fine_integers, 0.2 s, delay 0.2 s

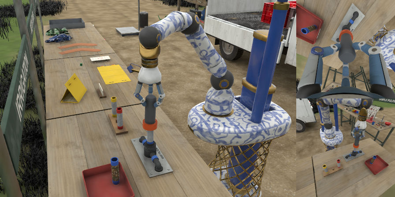R 492 181 264, 0 -1 -100, -99 -14 0, 35, tips 0 -22 146, 23 14 146, -24 14 146. Base. Camera 764 1032 743, -26 -85 -46, -95 30 0
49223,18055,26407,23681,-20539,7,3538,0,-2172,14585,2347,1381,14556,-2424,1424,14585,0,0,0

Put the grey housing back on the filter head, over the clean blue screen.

49171,18047,18832,23721,-20585,-78,2051,0,323,13258,-751,-343,12656,764,-301,12593,8,14,0
